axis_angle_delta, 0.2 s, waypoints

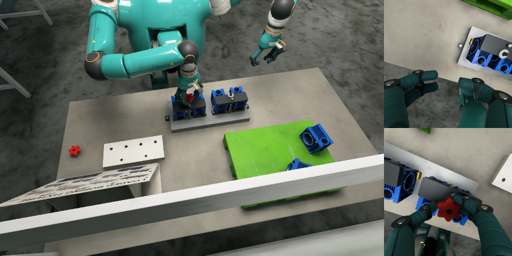R 395 49 162, 0 0 -100, 43 -90 0, 33, tips 0 -28 145, 12 17 149, -12 27 146. L 305 381 221, 0 0 -100, 26 -97 0, 33, tips 0 26 129, 12 -25 131, -12 -24 130. Base. Camera 916 -20 822, -50 7 -87, 17 99 -1

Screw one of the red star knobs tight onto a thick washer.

right position: -0.1 0.0 0.1; rotation: 0.13 0.49 -0.86 0.3; gripper: 5.2; thumb: 0.0 -1.0 0.0; index: 0.0 1.8 -0.2; middle: 0.0 1.1 0.0
left position: 0.0 -0.1 0.0; rotation: -0.40 0.58 0.71 0.4; gripper: 3.4; thumb: 0.0 0.0 0.0; index: 0.0 0.0 0.0; middle: 0.0 0.0 0.1
base: 0.0 0.0 0.0
